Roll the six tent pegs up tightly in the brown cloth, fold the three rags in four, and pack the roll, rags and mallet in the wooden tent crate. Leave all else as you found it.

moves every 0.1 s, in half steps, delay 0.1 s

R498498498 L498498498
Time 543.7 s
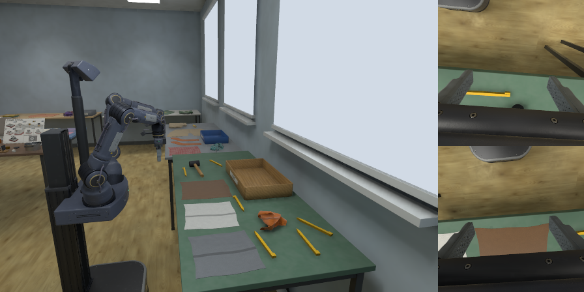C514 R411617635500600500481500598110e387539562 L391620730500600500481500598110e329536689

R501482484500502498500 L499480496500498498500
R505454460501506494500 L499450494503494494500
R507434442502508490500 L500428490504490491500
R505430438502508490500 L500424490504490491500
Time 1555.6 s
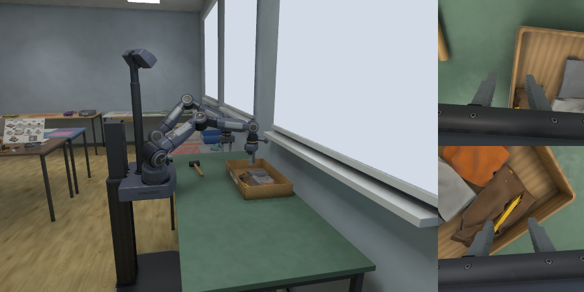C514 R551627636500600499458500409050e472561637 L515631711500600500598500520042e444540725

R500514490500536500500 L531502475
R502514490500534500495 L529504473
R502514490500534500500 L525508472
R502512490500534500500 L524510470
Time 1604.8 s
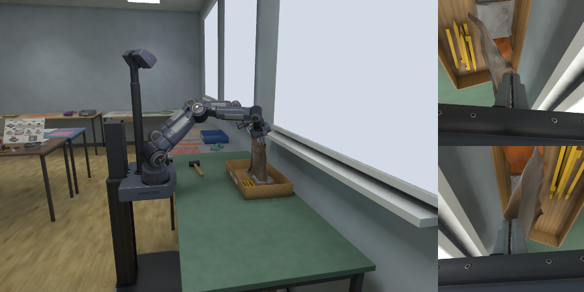C514 R567594635529583548411542482002e472545619 L557593687546582465589458518002e452548723

R496490497 L496490499500500498500
hold
L498498500
hold
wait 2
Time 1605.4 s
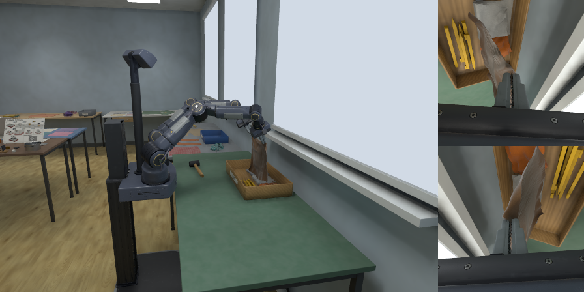C514 R567592634530582548412543482002e472544619 L556592687547581465588457518002e452547723

hold
R486484497498500500500 L486484499502500502500
R475470493496502501500 L474470497503498505500
R467462492495502503500 L466462496505498505500
R467464492495502505500 L466464498505498505500
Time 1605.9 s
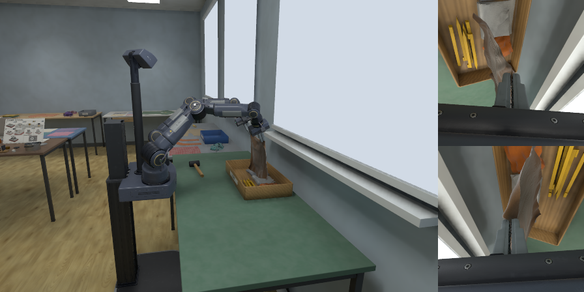C514 R564588634530583546411542482002e469542619 L553588686546583467589458519002e450545722

R469468490495502505500 L466468498503498507500
R465472492495500505500 L464470495504498509500
R459476488493502505500 L458478496506498509500
R455484488493502507500 L454484496506498509500
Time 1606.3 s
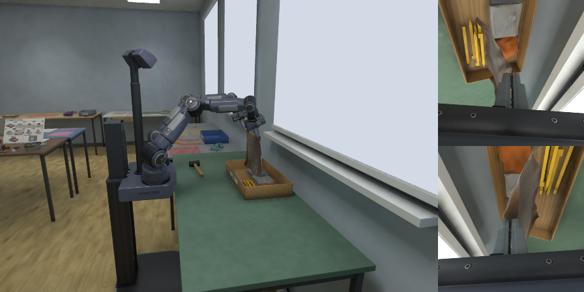C514 R557582632527586543410538481002e465537620 L546582686542586470591462518002e446540721

R454488487490502508500 L452488497506496509500
R454488487490502508500 L452488497506496511500
R454490487491502506500 L452490497506498511500
R454494485491504506500 L452494497508498512500
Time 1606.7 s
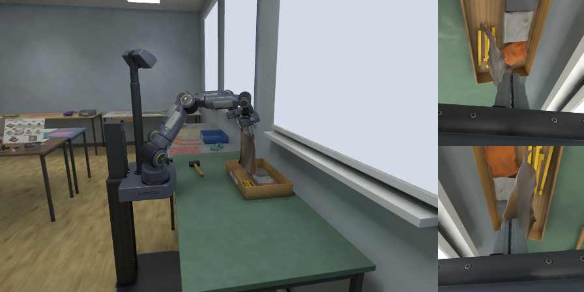C514 R548579630523590537407532480002e458534622 L536579685536590475593468519002e440535720

R454500485488504508500 L450502497510496512500
R454508485488502510500 L451508499510496512500
R452512487486502510500 L449512499508498514500
R454514487486502508500 L454514498508498514500
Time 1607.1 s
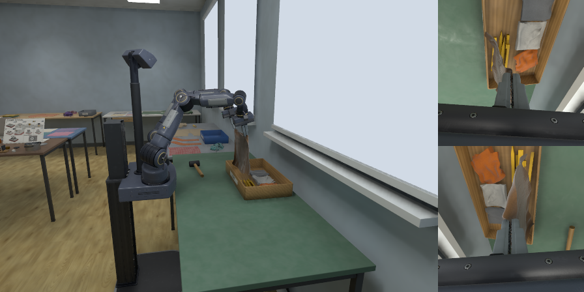C514 R538580628518594530405525480002e451531625 L527580685529594481595475519002e435531719

R461522489491502506500 L460522499506498511500
R472530489493502507500 L468530498504498509500
R479538490495500505500 L476538498503500507500
R481542492497500506500 L480542496501500506500
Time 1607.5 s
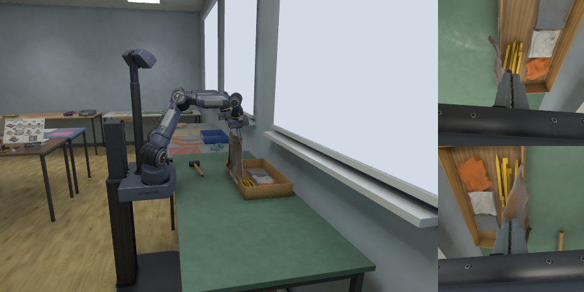C514 R531586626514596524404519480002e446530628 L519585684522596484596481520002e432529719

R481542492 L482542499
R483540493497500504500 L482540499499500504500
R489524494 L488524500
R497508495
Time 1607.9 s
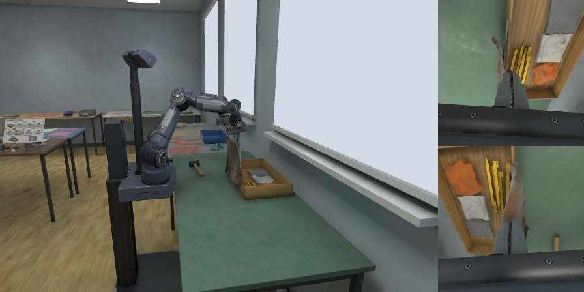C514 R528594625511597523403516479002e445531630 L515594683519597483597485520002e431529721

L498500502
hold
hold
hold
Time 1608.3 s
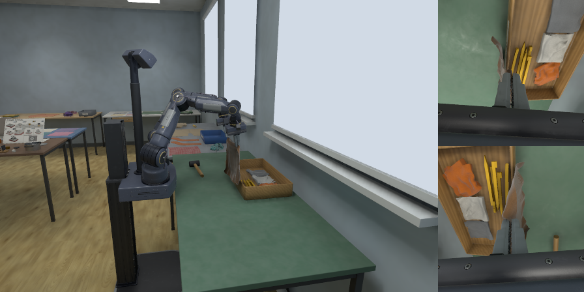C514 R527595625511597523403515479002e445531631 L515594683519597483597485519002e431529721

hold
hold
hold
hold
